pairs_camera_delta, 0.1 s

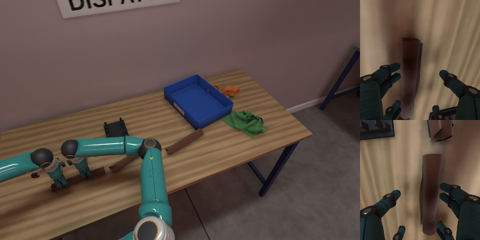R -447 225 1048, -13 49 86, 43 81 -39, 80, tips 0 -49 145, 12 48 146, -12 48 147. L -540 256 1016, -13 49 86, -44 -81 40, 80, tips 0 49 145, 12 -48 147, -12 -48 146. Base. Camera 977, 1 -69 -72

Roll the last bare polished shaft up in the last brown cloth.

R: position x=+0 y=+8 z=+6 rotation rx=-0.2 ry=+0.2 rz=-0.2 grip=+1 thumb thumb_x=+0 thumb_y=+0 thumb_z=+0 index index_x=+0 index_y=-1 index_z=+0 middle middle_x=+0 middle_y=+1 middle_z=-1 | L: position x=+1 y=+7 z=+6 rotation rx=-0.2 ry=+0.2 rz=-0.2 grip=+1 thumb thumb_x=+0 thumb_y=+0 thumb_z=+0 index index_x=+0 index_y=+0 index_z=+0 middle middle_x=+0 middle_y=+0 middle_z=+0 | base forward=+0 left=+0 turn_left=+0.0
